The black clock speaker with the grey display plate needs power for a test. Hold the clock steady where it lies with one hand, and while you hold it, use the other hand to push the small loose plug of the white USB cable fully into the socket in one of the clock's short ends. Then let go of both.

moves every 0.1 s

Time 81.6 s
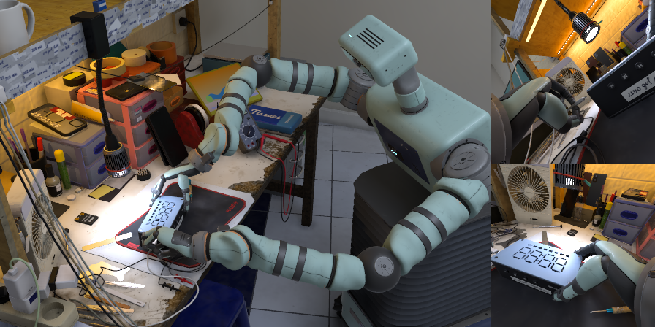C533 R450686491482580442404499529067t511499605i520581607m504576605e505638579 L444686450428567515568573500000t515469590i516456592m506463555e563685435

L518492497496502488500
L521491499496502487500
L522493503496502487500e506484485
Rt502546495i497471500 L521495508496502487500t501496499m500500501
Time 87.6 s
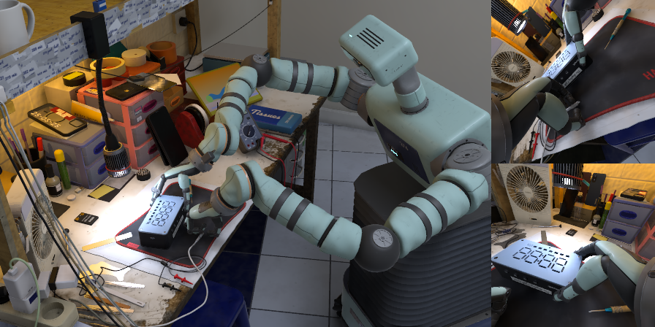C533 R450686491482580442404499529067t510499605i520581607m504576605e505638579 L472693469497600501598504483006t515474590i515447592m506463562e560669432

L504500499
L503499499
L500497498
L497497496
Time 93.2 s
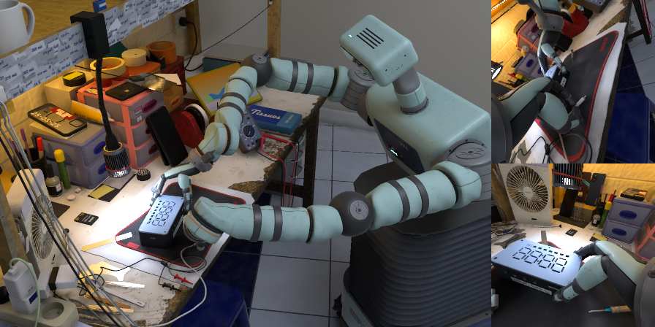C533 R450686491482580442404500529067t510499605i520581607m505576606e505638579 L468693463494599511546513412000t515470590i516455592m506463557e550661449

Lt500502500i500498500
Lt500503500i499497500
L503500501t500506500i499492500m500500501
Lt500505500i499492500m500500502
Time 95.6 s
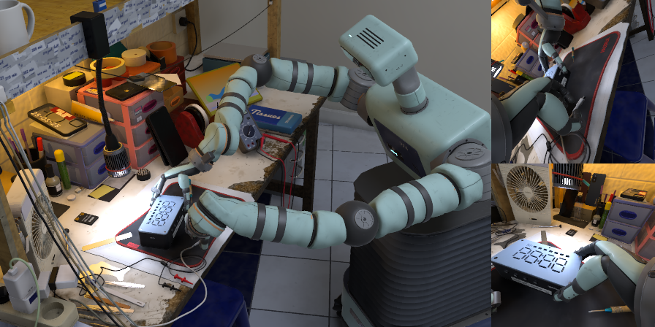C533 R450686491482580442404499529067t510499605i520581607m505576606e505638579 L470692463496600507551508415008t515475590i515445592m505463562e552663445

L512496498498495498500
L509500498499497499500
L505502498
L503501499
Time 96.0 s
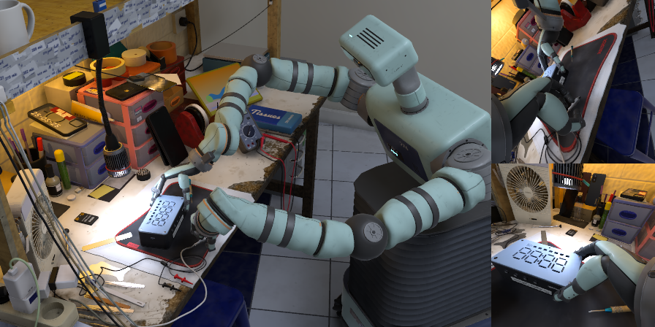C533 R450686491482580442404499529067t510499605i520581607m505576606e505638579 L473692462496600506555507417008t515475590i515445592m505463562e555667439

L502501500
L502501499
L503501497
L503501497
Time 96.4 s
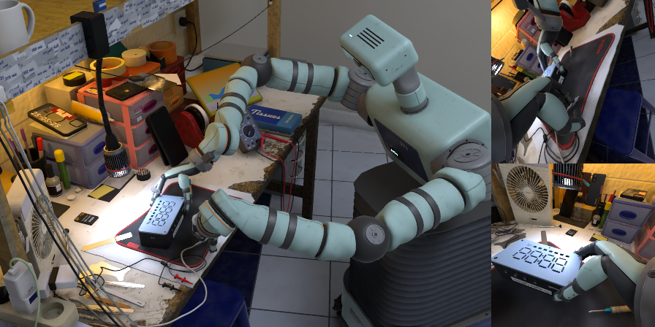C533 R450686491482580442404499529067t510499605i520581607m505576606e505638579 L474692461496600506555507416008t515475590i515446592m505463562e556668438

L503502497
L502502498
L502502499
L501502499
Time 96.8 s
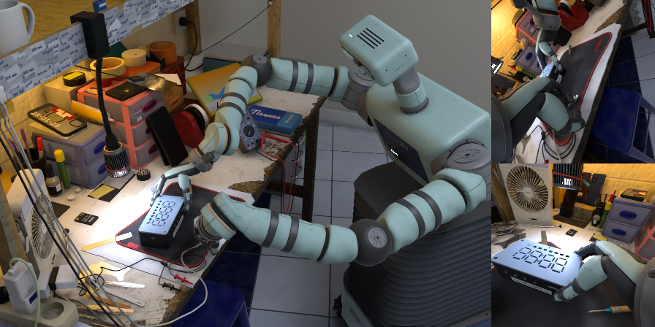C533 R450686491482580442404499529067t510499605i520581607m505576606e505638579 L475693460496600506554507416008t515475590i515446592m505463562e557669437

hold
hold
hold
L494499502500498500500
Rt502546495i497471500m499489498 L488499504500496500500t500499500i500502500
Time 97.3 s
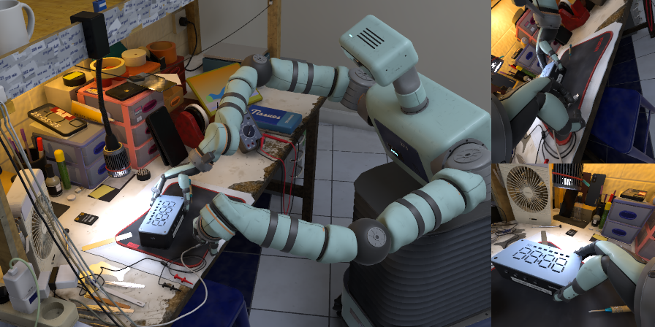C533 R450686491482580442404499529067t510499605i520581607m505576606e505638579 L473693460496600506555507417008t515475590i515446592m505463562e556668438

L488502506t500498499i500502499
L490506505t500496498i500504498m500500497
L494505503499499500500
L499504501499499500500t500498499i500501501
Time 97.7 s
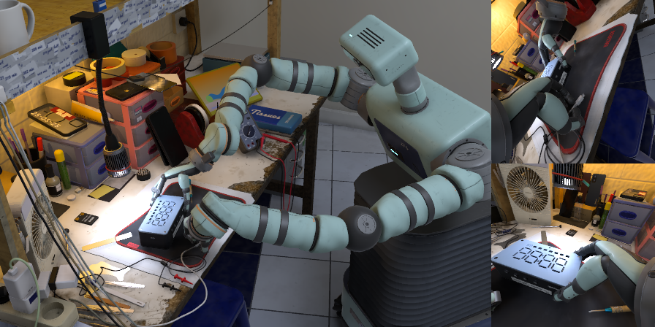C533 R450686491482580442404499529067t510499605i520581607m504576606e505638579 L469694462496600505558506419003t515472589i515450590m505463560e553666443

Lt500499500m500500497
Lt500501502i500500502m500500503
Lt500498502i500503502
Lt500497502
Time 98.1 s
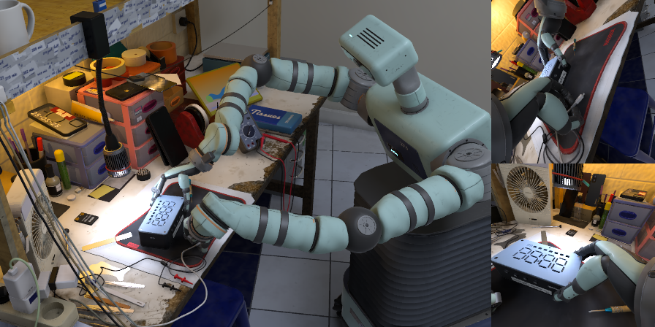C533 R450686491482580442404499529067t510499605i520581607m504576606e505638579 L469695462496600505558507419001t515471589i515451591m505464561e553666443

Lt500496501i500504501
Lt500496500i501505500
Lt500496500i501505499
Lt500500499i500502499
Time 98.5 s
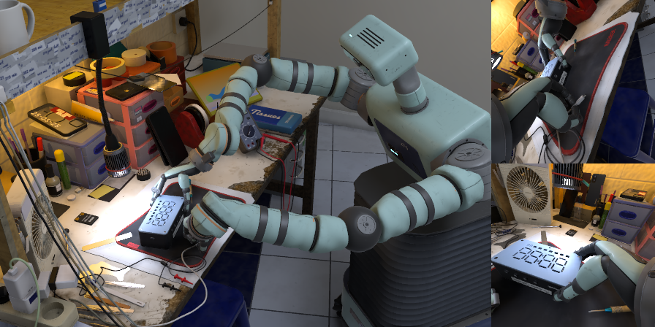C533 R450686491482579442404499529067t510499605i520581607m504576606e505638579 L469694462496600505558507419000t514468591i516453592m505464562e553666443

Lt501498498i501503498m500500498
Lm500500497
Lt501497498i501504498
Lm500500497
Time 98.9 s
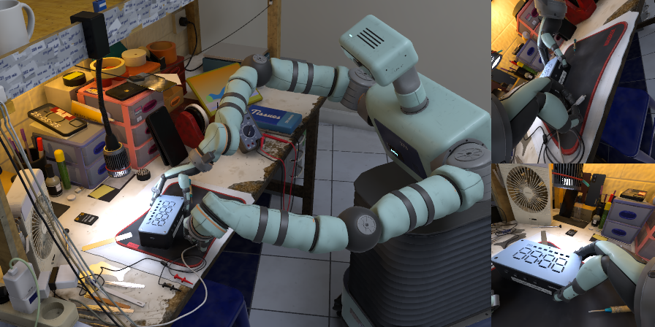C533 R450686491482580442404499529067t510499605i520581607m504576606e505638579 L469695462496600505558507419000t515468590i516454591m505463560e553666443

hold
hold
Lt500497499m500500497
hold
L501499499
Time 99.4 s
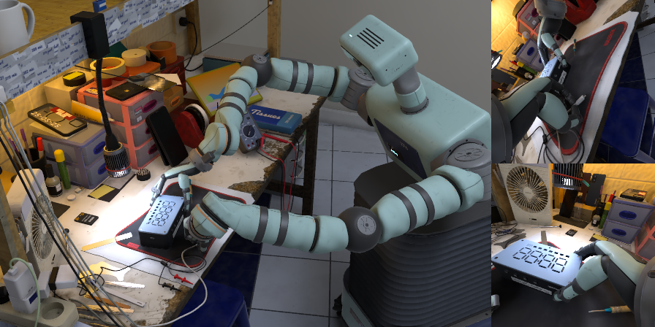C533 R450686491482580442404499529067t510499605i520581607m504576606e505638579 L469695462496600505558506419000t515468589i516454591m505463555e553666443

L501497499501498501500
L500493499502496502500
L500489499502495503500
L499486498502492504500
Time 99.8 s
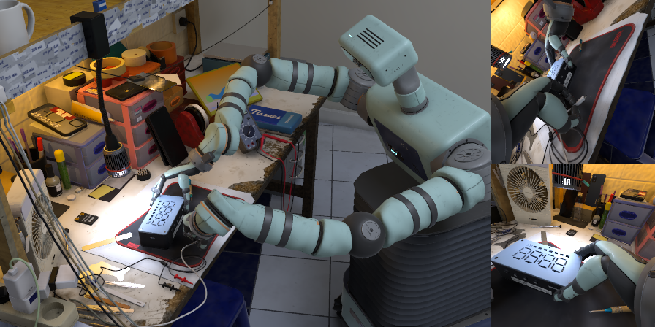C533 R450686491482580442404499529067t510499605i520581607m504576606e505638579 L468692461493600507562510422000t514468590i516454591m505463555e554667440

L496484495503490505500
L493485492504489506500e505500490
L490488489505487507500e505500491
L487492487505486507500e504502495
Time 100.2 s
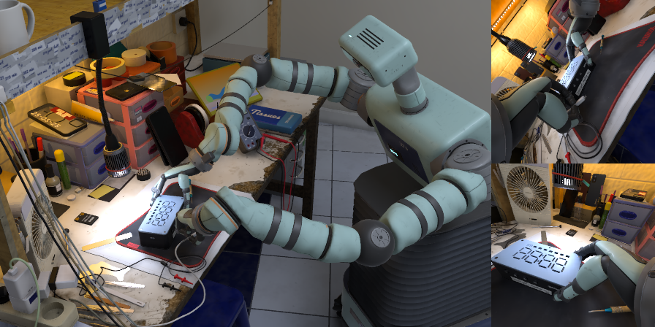C533 R450686491482580442404499529067t510499605i520581607m504576606e505638579 L464685457481598511575522437000t514468590i516454591m505463555e558668435

Rt504546495i497471500 L485493486504486507500e502503498
L485495486504486507500
L484495485505486507500
L483496486504487508500
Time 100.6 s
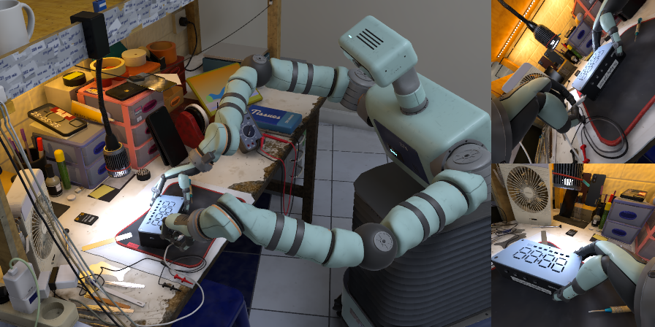C533 R450686491482580442404499529067t511499605i520581607m504576606e505638579 L456683450468594512583534456000t514468590i516454591m505463555e559669434

L482498489504486508500
L481501494504486507500
L479504501504488506500
L480505505503490505500
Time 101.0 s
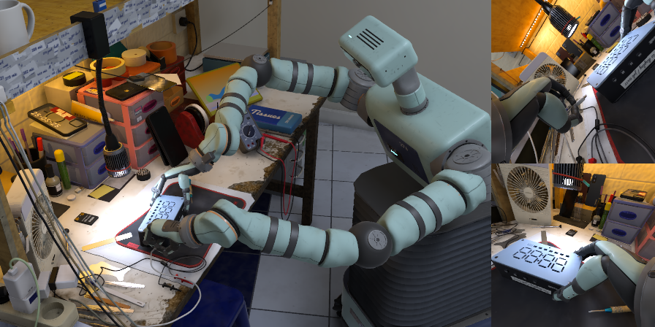C533 R450686491482580442404499529067t511499605i520581607m504576606e505638579 L447683448457590511586544475000t514468590i516454591m505463555e557670436

L483506506502492504500
L488505506501494503500t502497499i500503499m500499499
L492503505501496502500
L496502503
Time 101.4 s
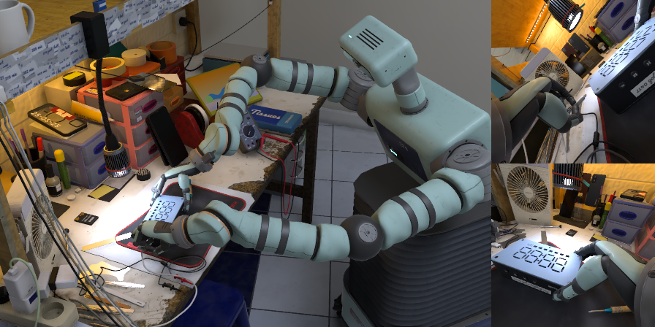C533 R450686491482580442404499529067t511499605i520581607m504576606e505638579 L441685450453588509586548483000t515468590i516454592m505463554e554670442

L500500501500499501500
hold
hold
Rt501546495m500490499 L501500501
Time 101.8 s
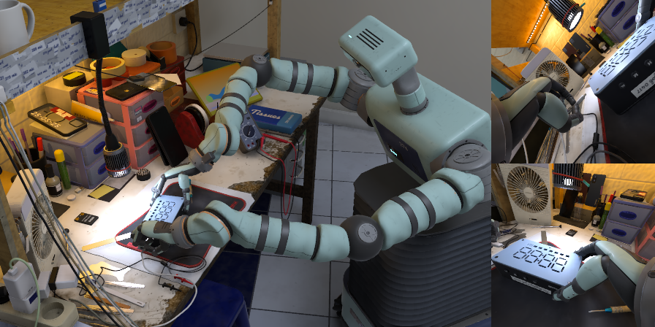C533 R450686491482580442404499529067t511499605i520581607m504576606e505638579 L441685450452587509586549483000t516468590i516454592m505462554e554670442

L501501501500501502500
L501501502500501505500
L501502503501502508500
L502504503501503511500
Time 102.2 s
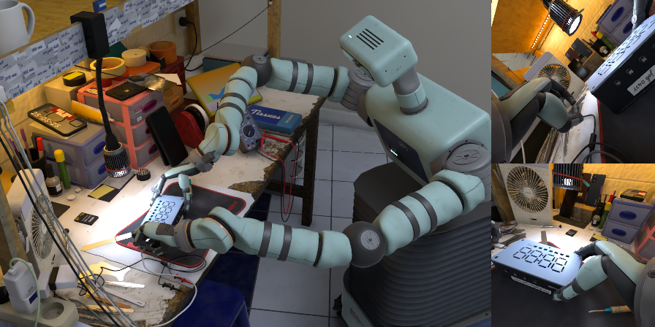C533 R450686491482580442404499529067t511499605i520581607m504576606e505638579 L441686451446584510582555482000t516468590i516454592m505462554e555673441

L502504504501503512500
L502504504502502511500
L502503505501502508500
L502501504500501504500
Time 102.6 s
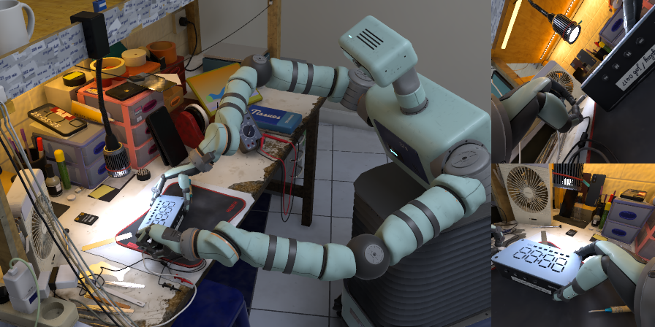C533 R450686491482580442404499529067t511499605i520581607m504576606e505638579 L441688453434574513571568480000t516468590i516454592m505462554e558681439

L502500503
hold
hold
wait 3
L502499502
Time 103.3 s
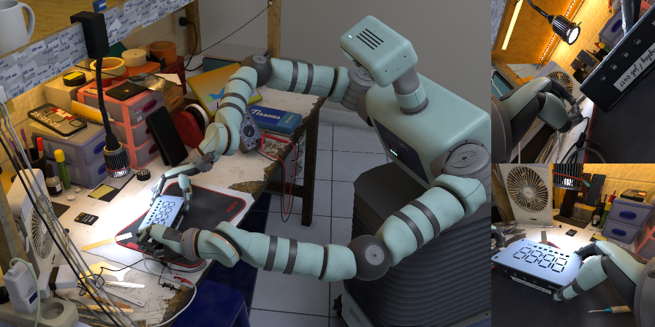C533 R450686491482580442404499529067t511499605i520581607m504576606e505638579 L441688453433573513571568480000t516468590i516454592m505462554e559681439

hold
hold
hold
L502500501501501502500
Rt500546495i498471500 L502500501502502504500
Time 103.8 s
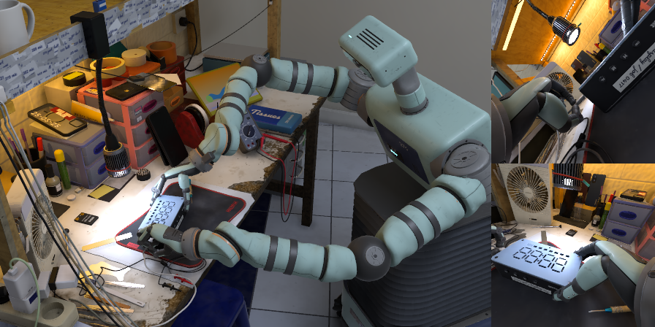C533 R450686491482580442404499529067t511499605i520581607m504576606e505638579 L441688453433573514570568480000t516468590i516454592m505462554e559682439

L501499502
L502499503501500501500
L502499504
L502499503
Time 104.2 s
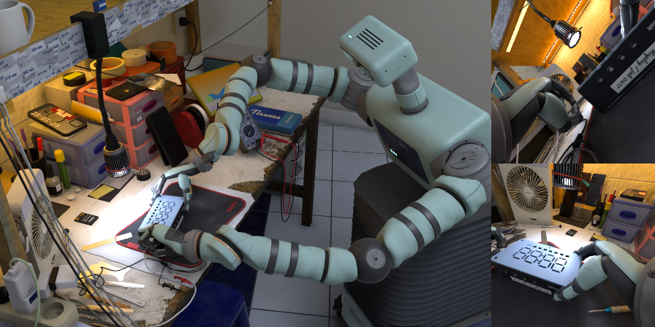C533 R450686491482580442404499529067t511499605i521581607m504576606e505638579 L441688454431570516568571480000t516468590i516454592m505462554e559683439

L502499504
L502500504501499500500
L502499504502499500500
L502499504501499500500
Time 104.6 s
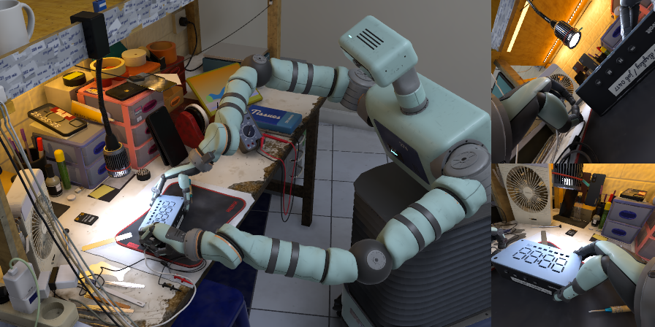C533 R450686491482580442404499529067t510499605i521581607m504576606e505638579 L442688455430570516568572482000t515468590i516454592m505462554e560684439

hold
L502500503
hold
hold
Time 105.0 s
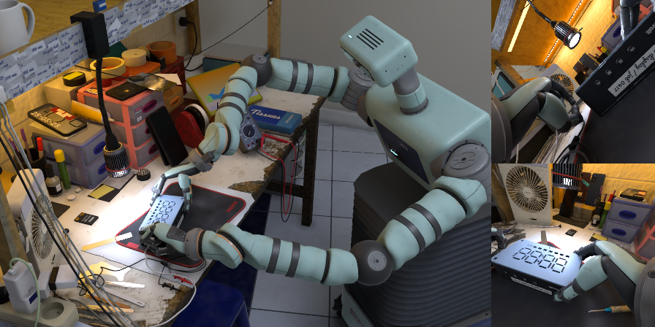C533 R450686491482579442404499529067t510499605i521581607m504576606e505638580 L442688455430570516568572483000t515468590i516454592m505462554e560684439

L501499503500499500500
R500506499 L501499503500498500500
L502500503500498500500
R500506498
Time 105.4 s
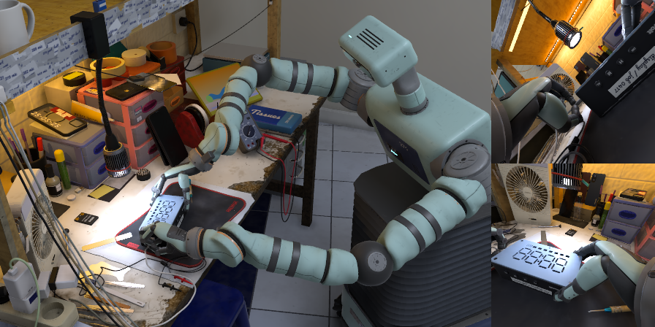C533 R450686491482579442404499529067t509499605i521581607m504576606e505638580 L442687455430570515568572484000t515468590i516454592m505462554e560685439

R500506497t503546495i496471500 L501500503500499499500
L501500504
Lt501497499i501504497
hold
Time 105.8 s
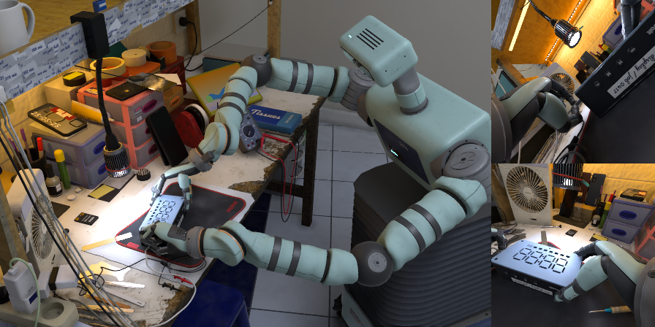C533 R450686491482579442404499529067t509499605i519581607m504576606e505638579 L442688455430570514569571485000t515468590i516454592m505462554e560686439

hold
L501500504499499500500
R500506497
R500506496t506546495 L502500504500499500500
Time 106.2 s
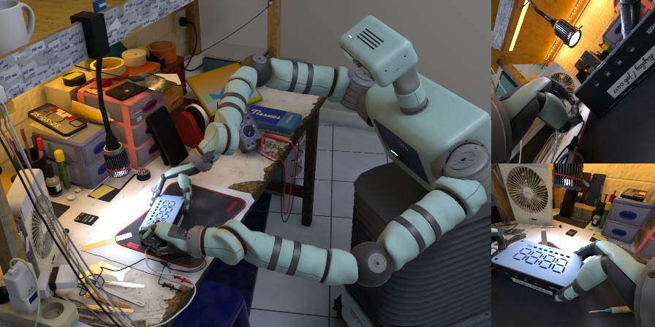C533 R450686491482580442404499529067t509499605i519581607m504576606e505638579 L442688455430570513569571485000t514467590i516454591m505462554e560686439

L502500504500498500500
R500507495 L501500505
R500507494 L501500506
hold
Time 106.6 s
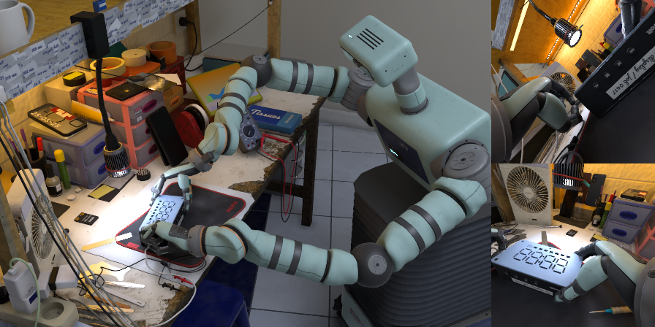C533 R450686491482579442404499529067t508499605i518581607m503576606e505638579 L443688455430570511569571487000t514467590i516454592m505462554e561687440

hold
L502500506500499500500
R500507494 L502500506499497500500
L502500506499497501500
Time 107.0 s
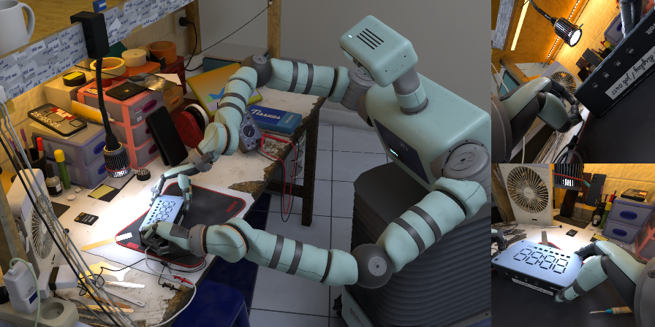C533 R450686491482579442404499529067t508499605i518581607m503576606e505638579 L443688455429570509569571488000t514467590i516453592m505462554e561689441

R500507494 L502500507499497501500
R500507493 L501500507499497500500
R500507493 L501499507
R500507493
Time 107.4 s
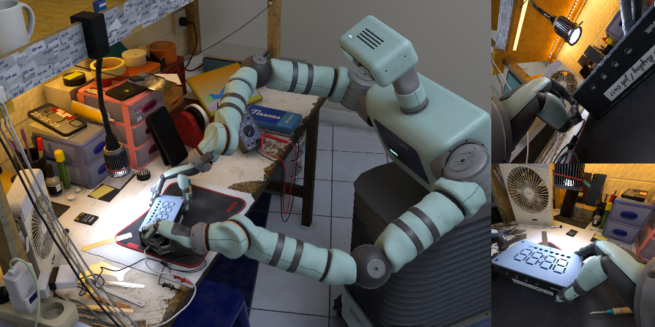C533 R450686491482579442404499529067t507499605i518581607m503576606e505638579 L443687455429570505569571490000t514466590i515452593m505462554e561691443

hold
hold
hold
Lt502495498i501508496
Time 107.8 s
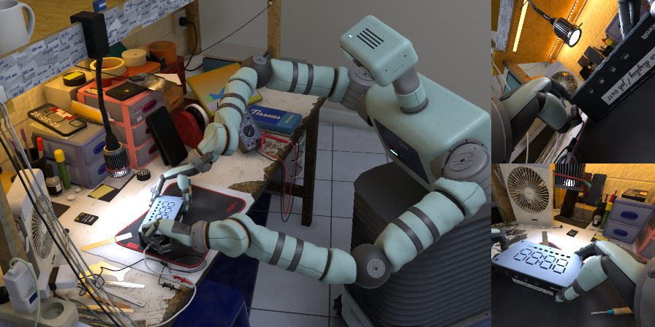C533 R450686490482579442404499529067t508499605i518581607m503576606e505638578 L443687456429570505569571490000t513468590i515450593m505462554e561691443

Lt503492496i502511494
L501501504500499500500i502512494
L501501504500498500500t504491496i503512493m500500499
Lt504492496
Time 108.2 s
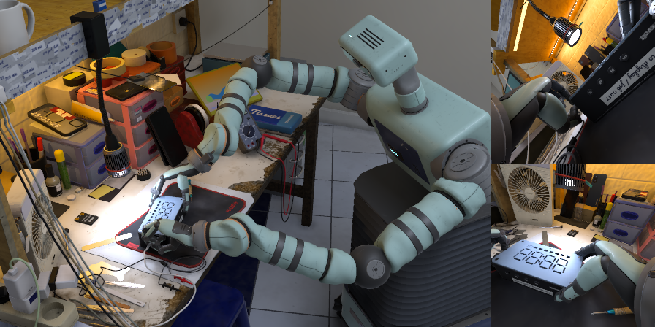C533 R450686490482579442404499529067t508499605i518581607m503576606e505638578 L443687456429570504569572491000t513467590i516450594m505462554e561692444

L501500504500499500500
L501501504500499500500
Li495511492
hold
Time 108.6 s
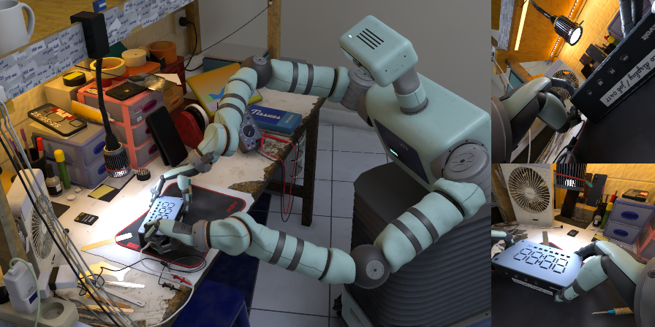C533 R450686490482579442404499529067t508499605i519581607m503576606e505638578 L444687456428570503569572492000t512467590i521452594m505462553e561693445

hold
Lt506491496i501511493
hold
hold
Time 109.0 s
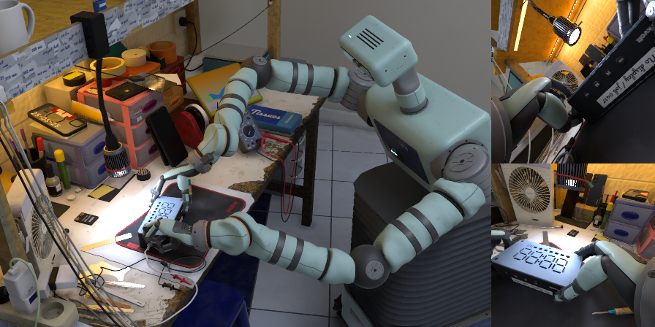C533 R450686490482579442404499529067t509499605i519581607m503576606e505638578 L443688456428570503569572492000t515468590i519451594m505462553e561693445

Li498512491
hold
hold
L501499501t503493497i498511492
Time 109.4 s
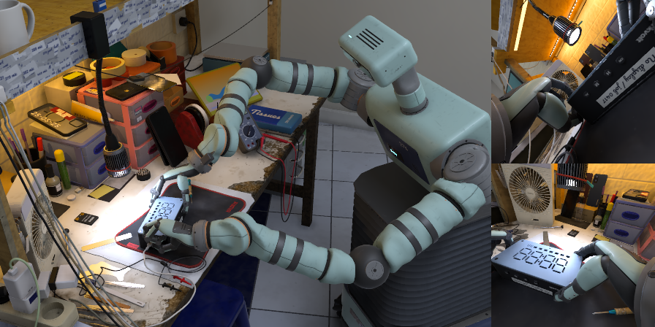C533 R450686489482579442404499529067t509499605i519581607m503576606e505638578 L443688456428570503569572492000t515468590i519451594m505462553e561693445

L500499500
L500499497500501498500t503494497
L500499494i497510493
L503498491500501496500
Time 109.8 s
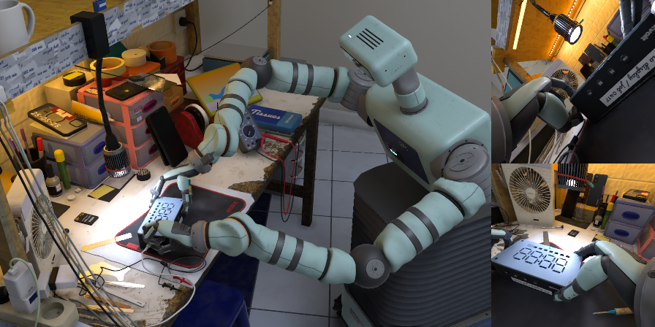C533 R450686489482579442404499528067t510499605i519581607m504576606e505638577 L443687455430571504570571492000t515468590i521452594m505462553e561691443

L508496489499502493500
L513495491498503491500t502494498i497509494e504487483
L518494493498503490500
L522493496497503489500
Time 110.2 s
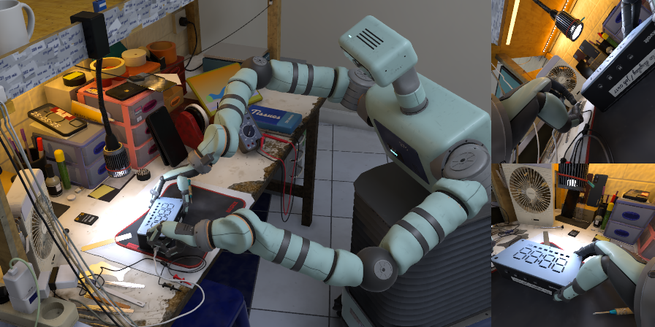C533 R450686489482579442404499529067t510499605i519581607m504576606e505638577 L449686451439579504578561488000t515469591i515452594m505462553e563687436

L524494499496503488500i502508495
L522496504496504487500
Rt503546495i498471500 L520498510495506487500
L519500516494506488500
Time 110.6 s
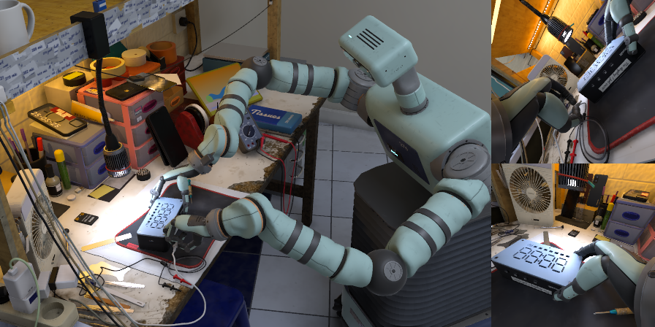C533 R450686489482580442404499529067t511499605i520581607m504576606e505638577 L459684453455589502587544478000t515469591i516452594m505462553e565683431

L517501519494506489500
L516502519494506489500
L516502520494506488500
L514504519494506488500
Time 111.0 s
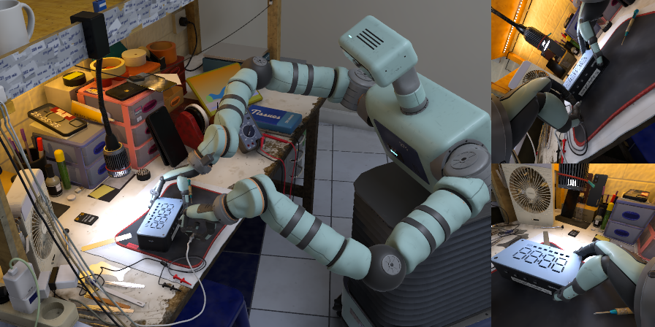C533 R450686489482580442404499529067t511499605i520581607m504576606e505638577 L467686461471596496591526467000t515469591i516452594m505462553e563680431

L512507518493506489500
L509509515494504490500
L505509512495503492500
L503509508496502494500
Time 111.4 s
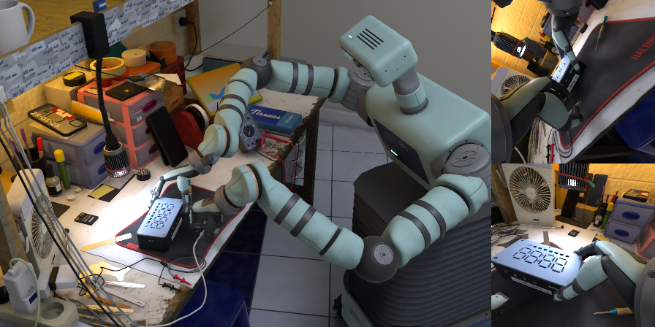C533 R450686489482580442404499529067t511499605i520581607m504576606e505638577 L472690467485598489591509459000t515469591i516452594m505462553e560677434

L502506504497501496500
L500503502
L500500501
hold
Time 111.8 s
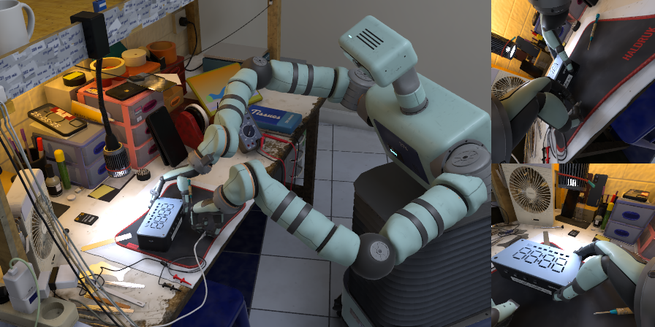C533 R450686489482580442404499529067t511499605i520581607m504576606e505638577 L472691469488598486591505458000t515469591i516452594m505462553e559677435

hold
Rt502546495 L500500500
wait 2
L499500499
hold
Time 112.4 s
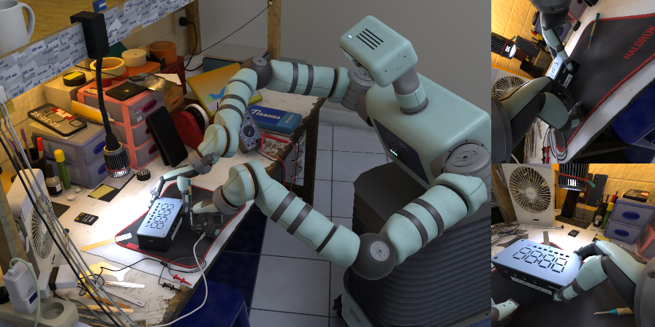C533 R450686489482580442404499529067t511499605i520581607m504576606e505638577 L472692468488598486591505458000t515469591i516452594m505462553e559677435

hold
R501506502 L500500500504505497500
R501506503 L499501499509510494500
R501506504 L498502498511512493500
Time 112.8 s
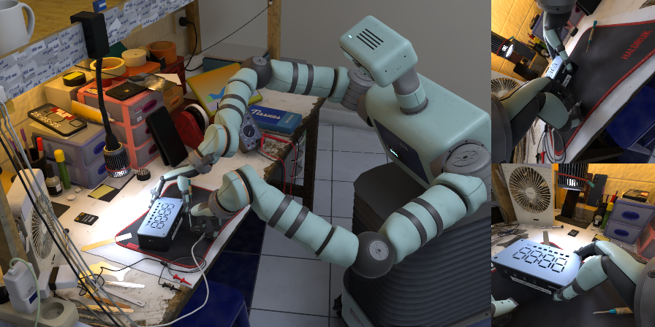C533 R450686489482580442404499529067t511499605i521581607m504576606e505638577 L472692468493600496586504450000t515469591i516452594m505462553e559676436

R501506505 L498502499510511494500
R501506506 L499501500508509496500
R501506506t500546495i496470500 L499501500506506497500t501495497i501506496
L500501500503503498500t500498499i500502499
